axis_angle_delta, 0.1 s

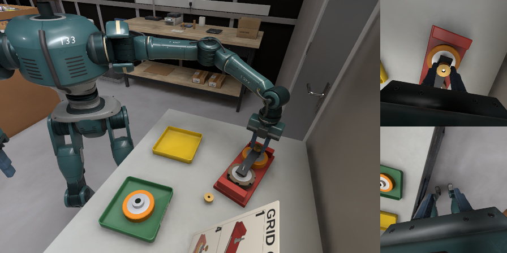R 453 -88 207, 0 -1 -100, 0 -100 1, 51. L 403 659 93, 0 0 -100, 73 68 0, 30. Base. Camera 837 263 583, -76 22 -61, 25 97 4

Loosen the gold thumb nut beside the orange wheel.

right position: 0.0 0.0 0.0
left position: 0.0 0.0 -0.1; rotation: 0.01 0.01 1.00 27.3; gripper: 0.0
base: 0.0 0.0 0.0
